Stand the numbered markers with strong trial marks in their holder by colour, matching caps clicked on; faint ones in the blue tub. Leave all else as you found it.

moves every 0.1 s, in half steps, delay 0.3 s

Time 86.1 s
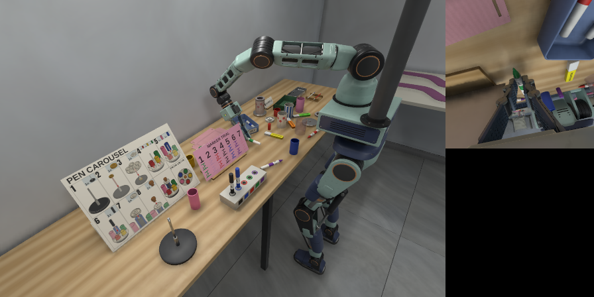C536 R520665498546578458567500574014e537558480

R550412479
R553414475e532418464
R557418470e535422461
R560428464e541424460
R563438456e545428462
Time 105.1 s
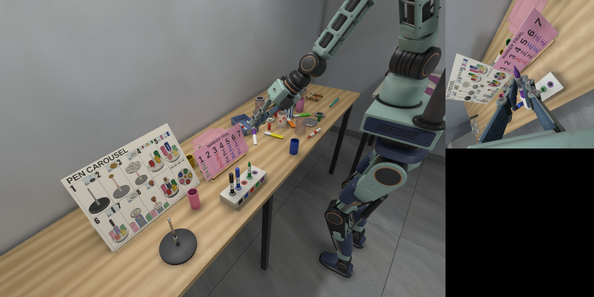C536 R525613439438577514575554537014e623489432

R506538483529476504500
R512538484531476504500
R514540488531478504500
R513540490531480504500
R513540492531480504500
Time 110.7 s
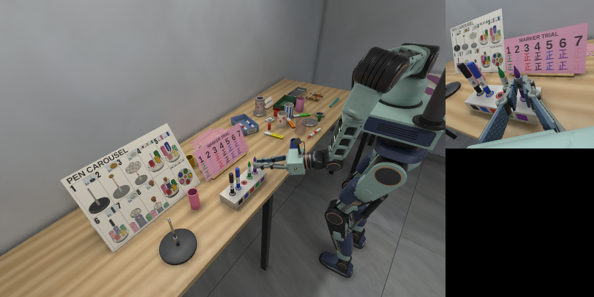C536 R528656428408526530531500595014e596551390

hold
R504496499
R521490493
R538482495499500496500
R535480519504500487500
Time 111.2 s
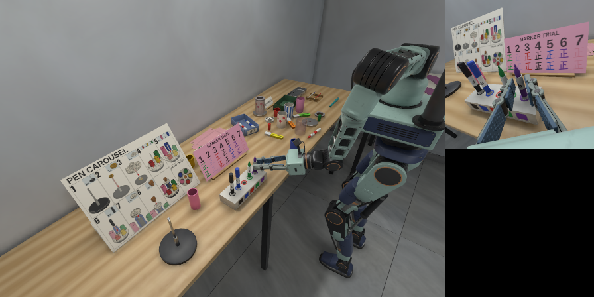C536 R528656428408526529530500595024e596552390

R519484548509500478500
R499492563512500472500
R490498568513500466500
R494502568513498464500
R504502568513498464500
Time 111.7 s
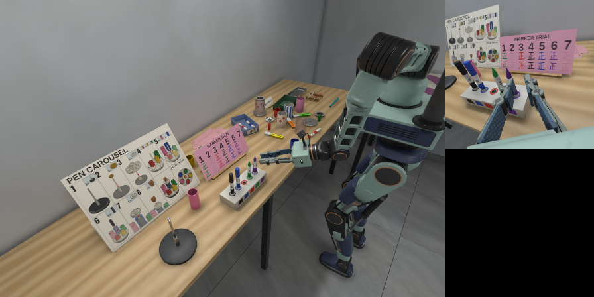C536 R534652433411535530530492595024e597543391

R516502568511496464500e498450543
R524502567511496464500
R530502564511494464500
R533500560511494464500
R537500559509494464500
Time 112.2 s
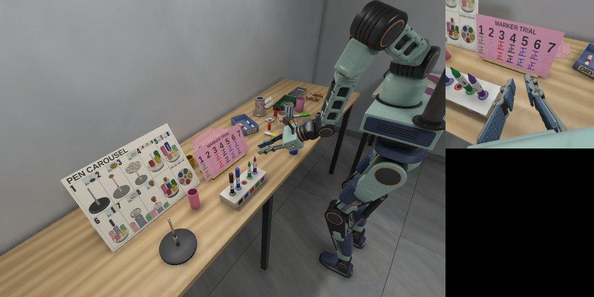C536 R535653452426558533521473594024e595529404

R541502557509494464500
R543502556509492464500
R544502554507492465500
R546500552507492463500
R548500552507492463500
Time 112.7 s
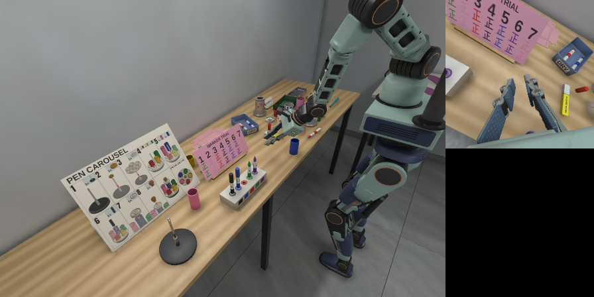C536 R545653468446576536503460591024e596517415

R548502550505490465500
R550502549505490465500
R551502545503490463500
R555500543503490463500
R557500542503490463500
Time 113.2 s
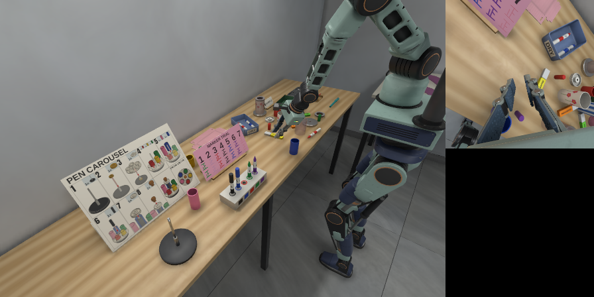C536 R557653482471588537480457588024e596511425

R558502538501490464500
R561502532499490464500
R564502525499490466500
R567504517499490466500
R568504510499488464500
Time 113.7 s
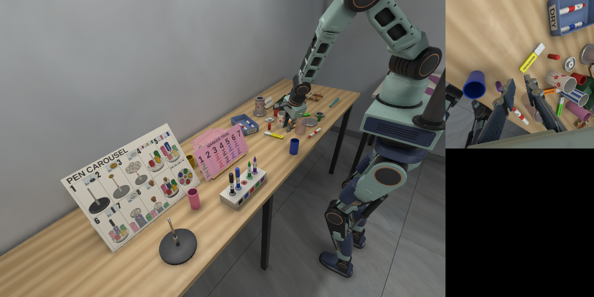C536 R573653493499593537458466584024e595510434

R569504504497488462500
R568506498495490464500
R566510496495490464500
R558516498495492468500
R536522497497494478500
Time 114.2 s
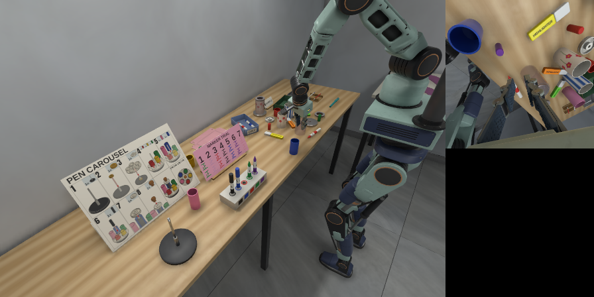C536 R591654497526590536441485579024e593512438

R514522500498498488500
R502514500
hold
hold
hold
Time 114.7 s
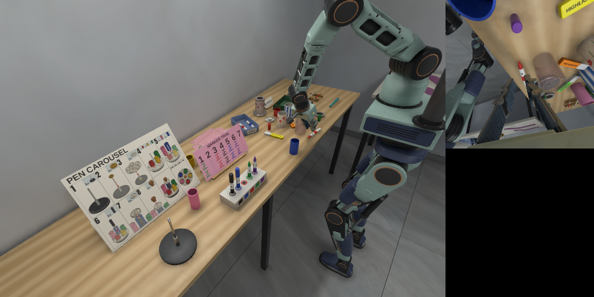C536 R601659496542584535435500576024e587519440

hold
hold
R498500500
R496500501
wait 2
R502500502
R505508507
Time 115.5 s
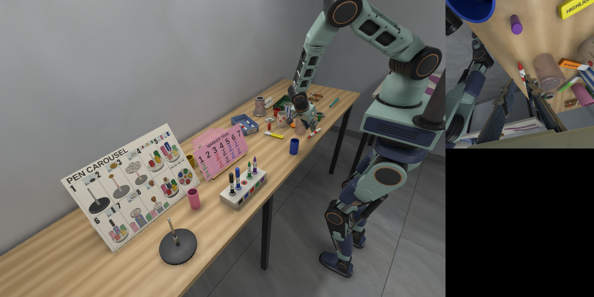C536 R601659496542584535435500576024e587520440

R510516513500498500500
R515528518
R518534524
R518538524500498500500
R515538520
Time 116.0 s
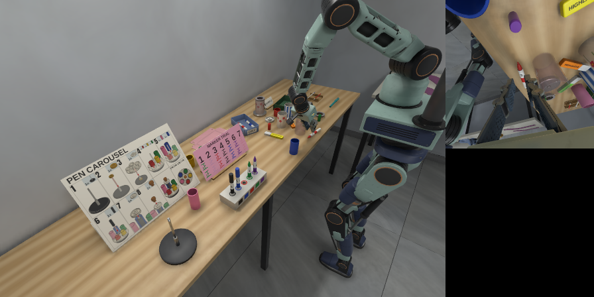C536 R602662498541584535435500576024e586521441

R512536514
R509530509
R507520505
R502512502
hold
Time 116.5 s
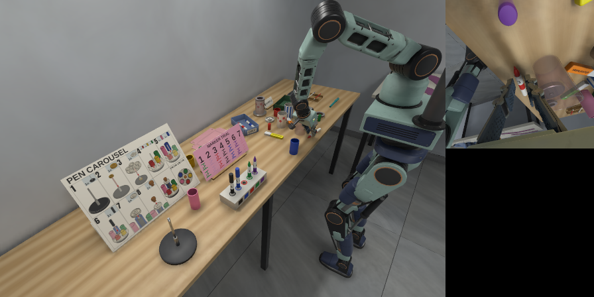C536 R606672503541584536434501575024e580531445

R500502500
hold
hold
R500500500500500500477
hold
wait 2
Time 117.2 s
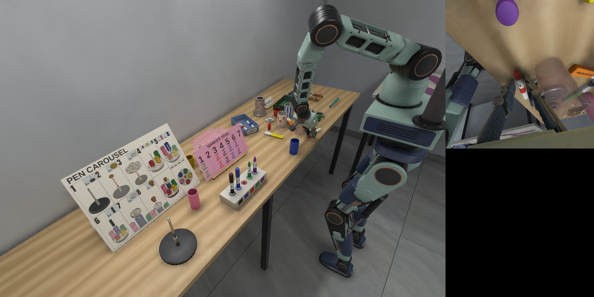C536 R607674504541584536434500575024e579534446

hold
hold
R500488500
R500466500
R494438489501502506500
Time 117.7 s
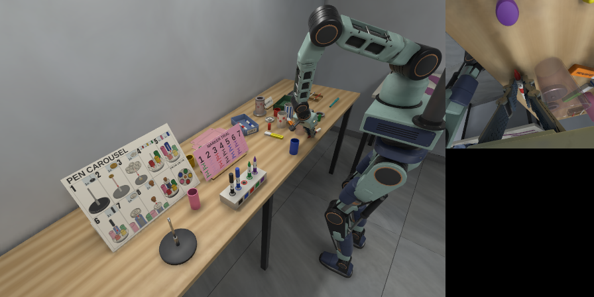C536 R607674504541584536434500575014e579534446

R486416472502508516500
R477406455504514526500e574394455
R472406445504516530500e588396451
R469408440502518530500e599400455
R465412438502518530500e606410462
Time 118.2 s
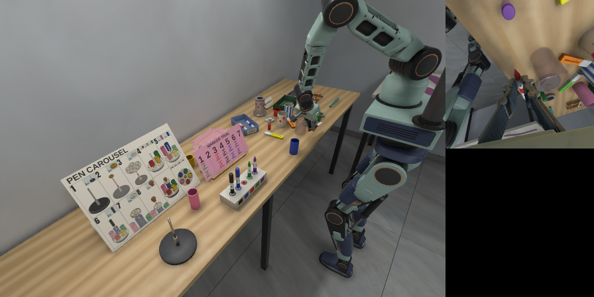C536 R605659500535587535437494578014e586520443

R458422435500518530500e604426467
R451432430500518530500e597442470
R440442424498518531500e585458472
R430456421498518531500e565476472
R422470420496518531500e544488471
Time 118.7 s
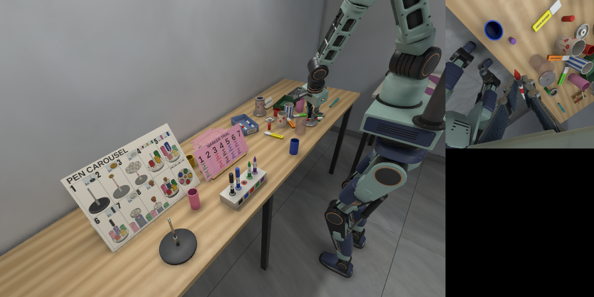C536 R595636483514594533455476586014e613494432

R418482421496518531500
R416492423494518531500
R416500423492518531500
R414504424490516532500
R412504424490516532500
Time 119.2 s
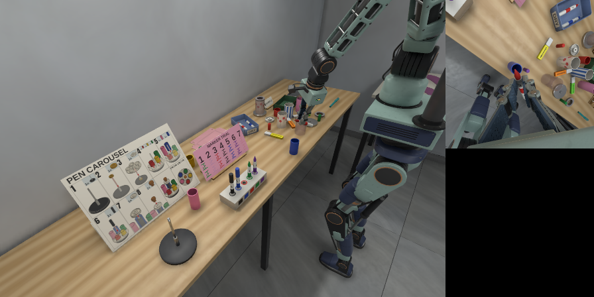C536 R575626462492595530478469592014e629488423

R412504426490518532500
R412502426490518532500
R413500428488516532500
R411498430488514532500
R409494432486514530500
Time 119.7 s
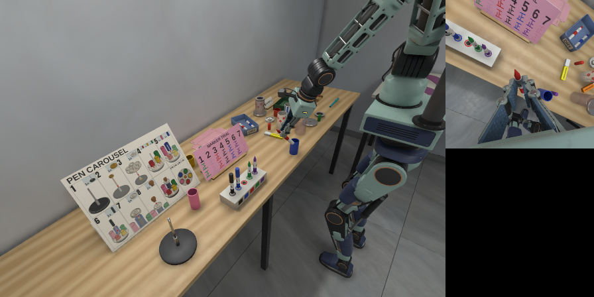C536 R552627441470592526503474596014e627494411

R408486435486516530500
R406488439484514531500
R405498443484514531500
R419528457487510524500
R448564477
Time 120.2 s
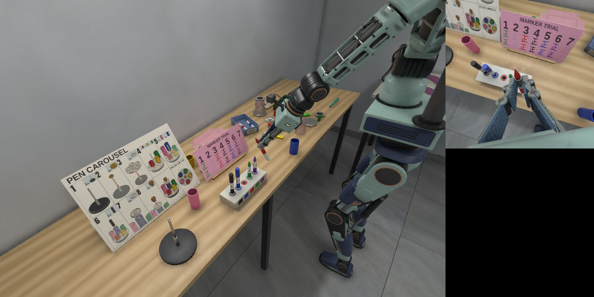C536 R528626422449583522524489597014e625504397

R473576496499500504500
R488560502
R498536502
hold
hold
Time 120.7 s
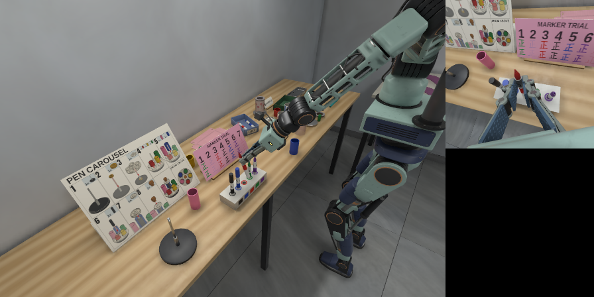C536 R512638414439577520531499595014e615519389

hold
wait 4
R498502500
R494506501
R492508501
R492508503
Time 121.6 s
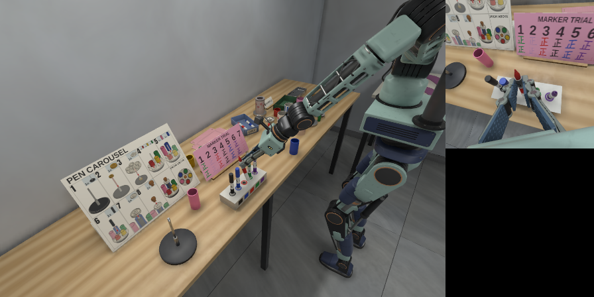C536 R512641415439577520530500595014e613522389

R492508503
R492508501
R492508501502500500500
R494508503
R494510503
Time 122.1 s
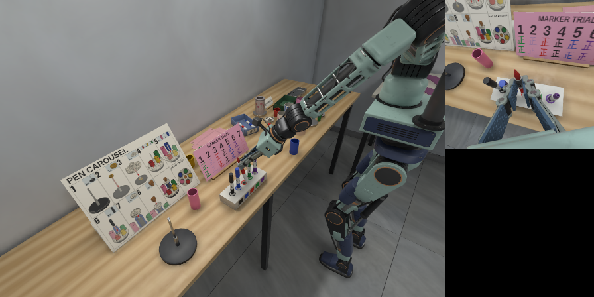C536 R510643415439577520530500595014e611524389

R492510501
R492508501
R492508503
R496508503
R502506500501500506500
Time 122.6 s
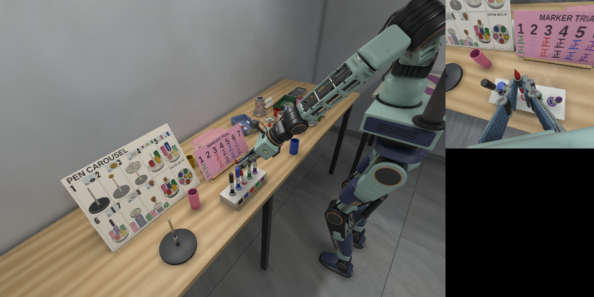C536 R508645416439577520530499595014e609527389

R506504497503500510500e510510484
R510504497504500512500e514512482
R510504499503500510500e515514480
R510504497503500510500
R510502497503500510500
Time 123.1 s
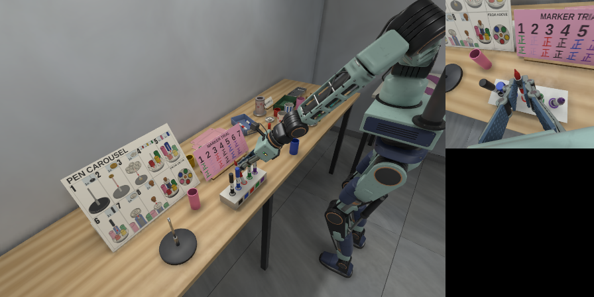C536 R508647416437575521530499595014e609529388

R510504497503500510500
R510506497503500510500
R509506495503500510500
R510504497503500508500
R510504497503500508500
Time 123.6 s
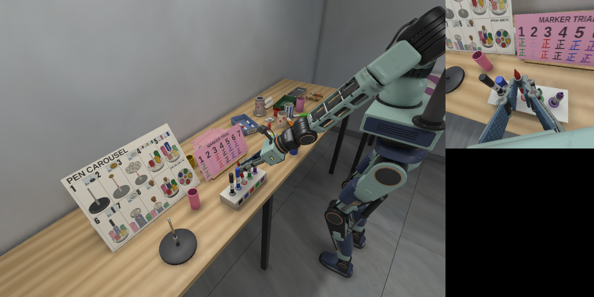C536 R511648415430567523530499595014e613533382

R510506497501500508500
R508510497501500508500
R508510497503500506500
R506510497503500504500
R504508497501500504500
